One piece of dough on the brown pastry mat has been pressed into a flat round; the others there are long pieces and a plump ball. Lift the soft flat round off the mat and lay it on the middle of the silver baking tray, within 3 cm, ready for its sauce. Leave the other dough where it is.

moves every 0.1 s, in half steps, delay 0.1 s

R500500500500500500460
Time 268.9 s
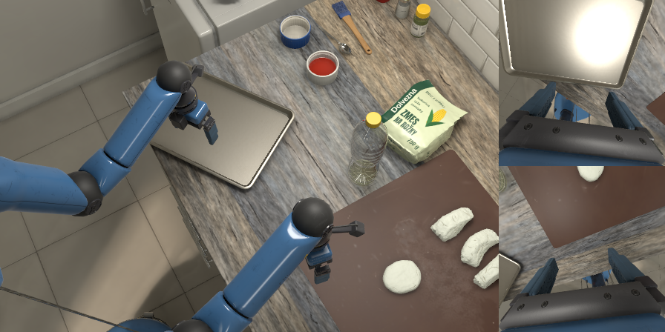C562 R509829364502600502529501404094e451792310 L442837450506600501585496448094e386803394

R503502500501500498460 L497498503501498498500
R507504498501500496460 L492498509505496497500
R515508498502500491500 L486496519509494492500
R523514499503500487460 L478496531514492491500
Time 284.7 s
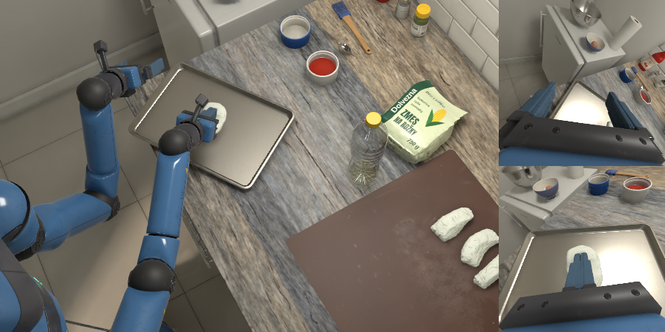C562 R450855475528561574593500464000e422830353 L408828496530558576595472483094e377865416

R495518509501494498500
R495528512501492498500
R492534512501488498500
R494534510
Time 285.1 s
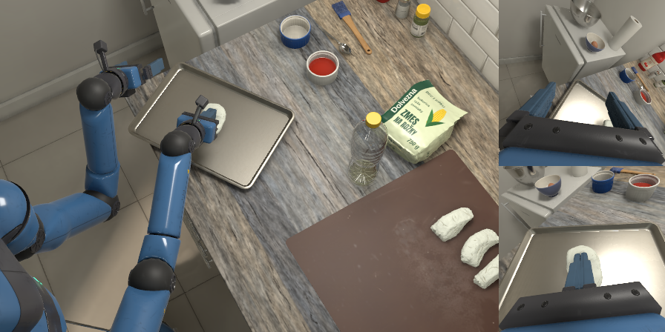C562 R449859476526560576595500468000e422829353 L408828496530558576595472483094e377865416

R495532506
R497526503
R500520500
R500512497
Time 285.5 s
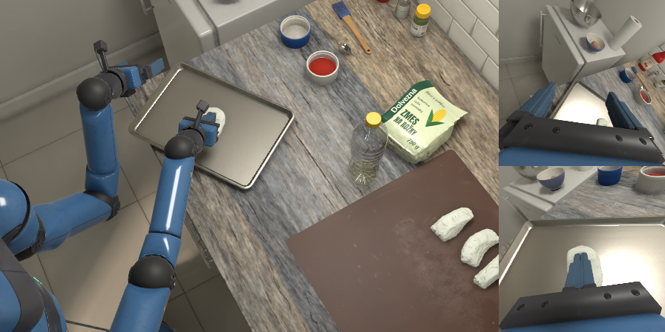C562 R448866478523560577596500471000e423827354 L408828496530558576595472483094e377865416

R500510497499500502500
hold
hold
R498506499497500500536
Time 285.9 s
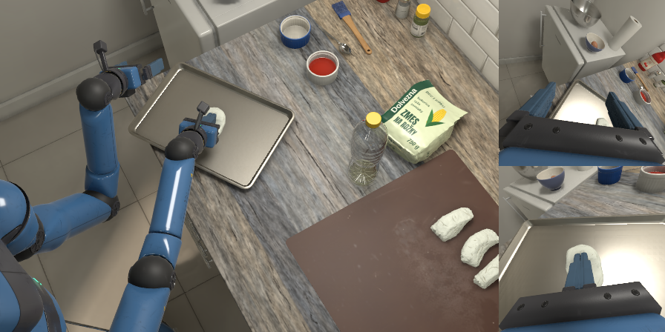C562 R448867478523559577596500471000e423827354 L408828496530558576595472483094e377865416

hold
hold
hold
R501504498500500500500
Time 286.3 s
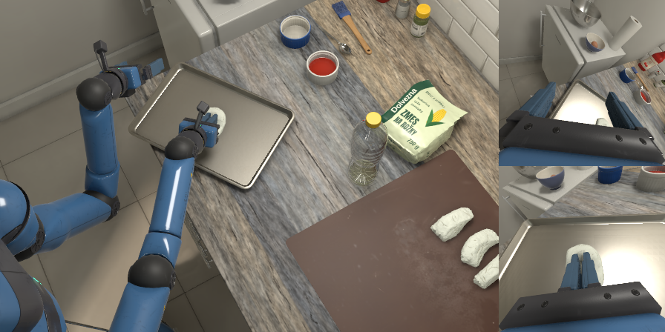C562 R448867478523560577596500471016e423827354 L408828496530558576595472483094e377865416

hold
R503500497
R501486493
R499470489500500500540
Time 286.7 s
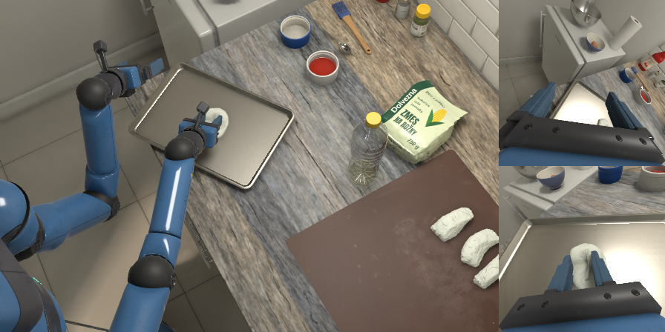C562 R448867478523560577596500471036e422827354 L408828496530558576595472483094e377865416

R497454479500500500540
R495446463499502502540
R495446445497504500540
R496448435498504499540
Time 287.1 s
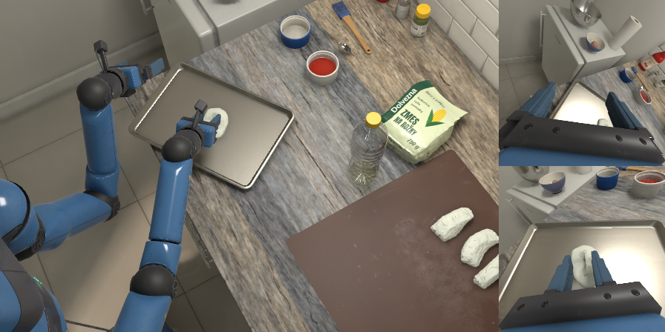C562 R447858473523560576596500471037e422835350 L408828496530558576595472483094e377865416

R496458444500504500540
R499472462499504502528
R499486483
hold
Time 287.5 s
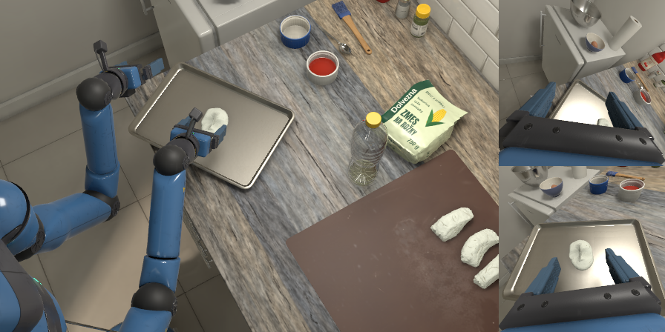C562 R447849461525561575595500468092e421844344 L408828496530558576595472483094e377865416

hold
hold
hold
hold
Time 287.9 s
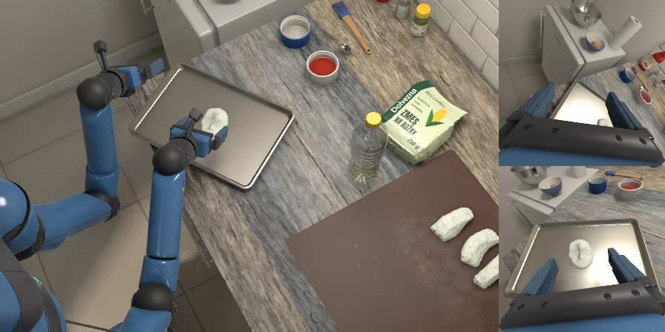C562 R447849461526561575595500468094e421844344 L408829496530558576595472483094e377865416

hold
hold
hold
hold
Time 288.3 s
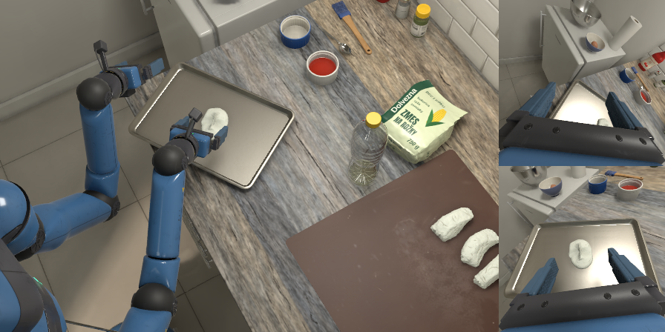C562 R447849461526561575595500468094e421844344 L408828496530558576595472483094e377865416

hold
hold
hold
hold
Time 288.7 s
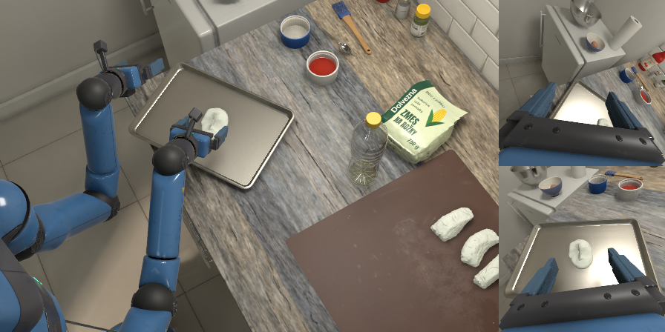C562 R447849461526561575595500468094e421844344 L408828496530558576595472483094e377865416

done
